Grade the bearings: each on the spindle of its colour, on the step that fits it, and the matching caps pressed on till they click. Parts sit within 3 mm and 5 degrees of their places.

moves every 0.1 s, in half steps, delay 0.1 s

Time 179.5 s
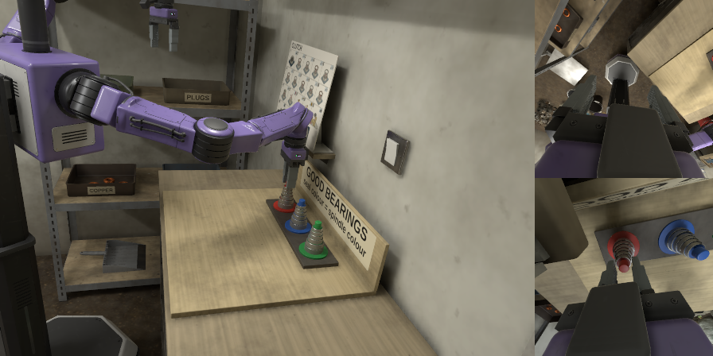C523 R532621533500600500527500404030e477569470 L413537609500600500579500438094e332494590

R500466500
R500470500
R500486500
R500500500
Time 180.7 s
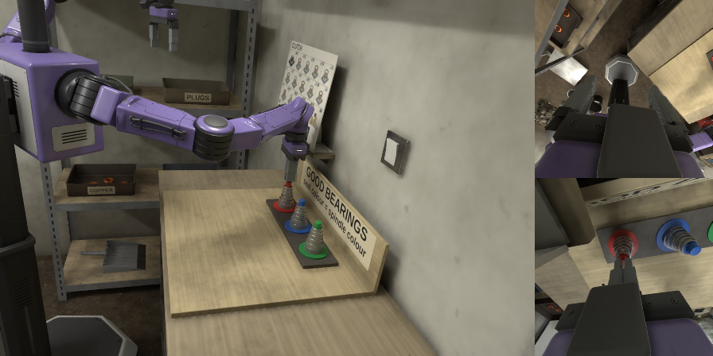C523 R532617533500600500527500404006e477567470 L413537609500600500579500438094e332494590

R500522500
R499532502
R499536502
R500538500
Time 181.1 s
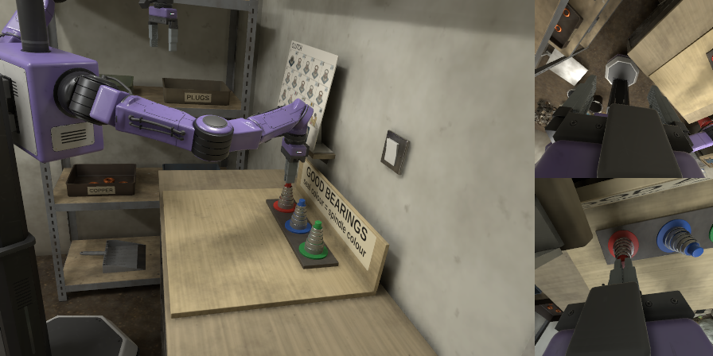C523 R532619533501600501527501404006e477567470 L412537609500600500579500438094e332494590

hold
hold
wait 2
R500514500
R500492500
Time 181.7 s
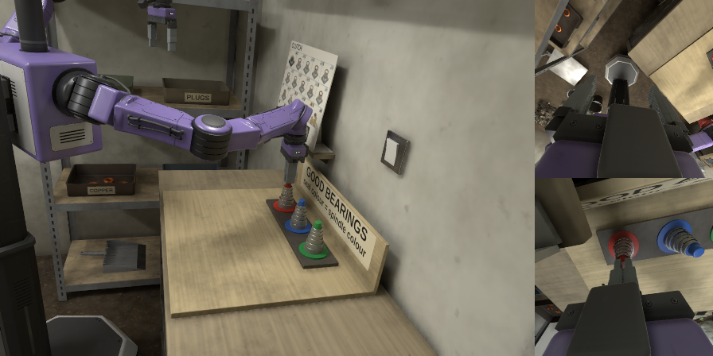C523 R531619533502600501527501404006e477568469 L412537609500600500579500438094e332494590

R497474501e500496500
R489456498499500502524
R463436490
R436428481500500500540
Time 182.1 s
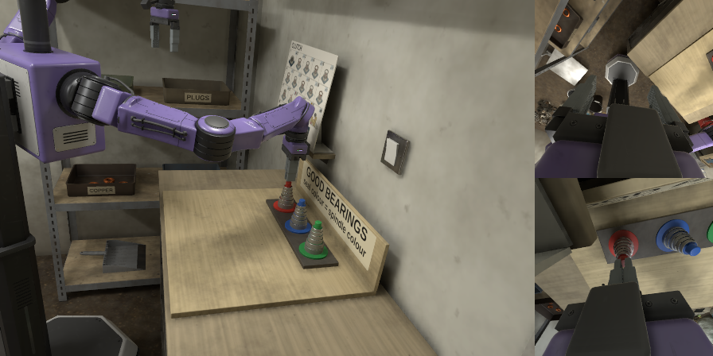C523 R532616534500600500527500404011e477567469 L414537610500600500579500438094e332494590

R413436475500500500540
R405454472500500500540
R415474476499500502524
R433484481
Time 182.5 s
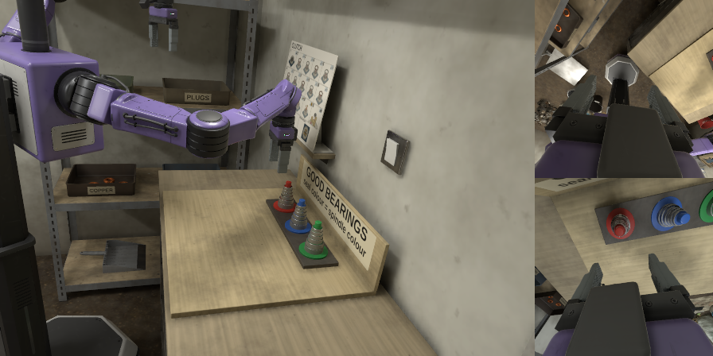C523 R519605530501600500527500404091e475561459 L413537609500600500579500438094e332494590

R459492489
hold
hold
hold
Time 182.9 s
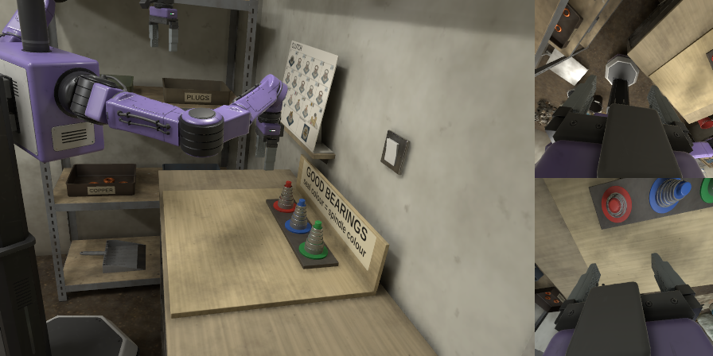C523 R510603527501600500527500404094e473559453 L413537609500600500579500438094e332494590

hold
hold
hold
hold
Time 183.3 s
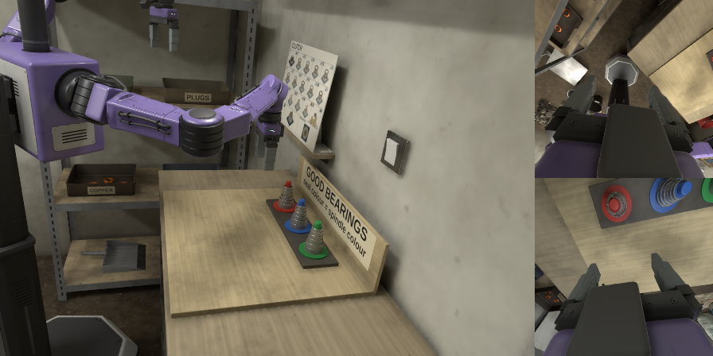C523 R510603527500600500527500404094e473559453 L413537609500600500579500438094e332494590

hold
hold
hold
hold
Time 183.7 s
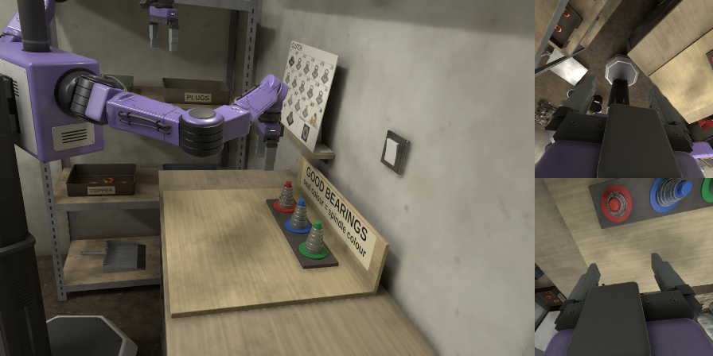C523 R510603527500600500527500404094e473559453 L413537609500600500579500438094e332494590

hold
hold
hold
hold
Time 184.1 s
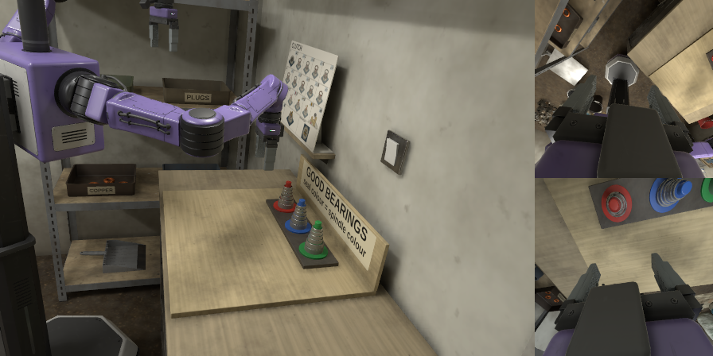C523 R510603527500600500527500404094e473559453 L413537609500600500579500438094e332494590

done
